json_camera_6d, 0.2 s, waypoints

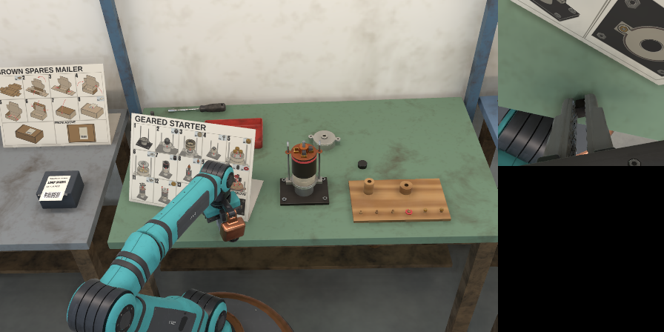R -78 194 1808, 7 73 68, 90 -34 27, 11. Base. Camera 1391, -7 -73 -68
{"arm": {"position": [-0.078, 0.194, 1.808], "rotation": [-0.433, -0.590, 0.681, 0.898, -0.343, 0.275], "gripper": 0.011}, "base": [0.000, 0.000, 0.000]}

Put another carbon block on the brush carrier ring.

{"arm": {"position": [-0.078, 0.187, 1.803], "rotation": [-0.433, -0.590, 0.681, 0.898, -0.343, 0.275], "gripper": 0.000}, "base": [0.000, 0.000, 0.000]}
